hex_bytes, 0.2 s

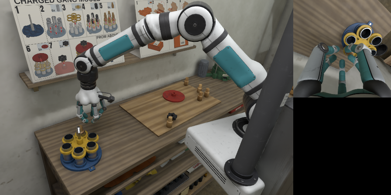R -198 568 751, 0 100 2, -96 0 -29, 34, tips 0 -25 147, 23 -7 146, 15 20 147, -15 20 146, -24 -7 147. Base. Camera 723, 4 52 86, 100 -7 0

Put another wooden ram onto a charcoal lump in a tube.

7B755B7EA8028027BFC6B800800800800800800800800800800800800800800800800800800
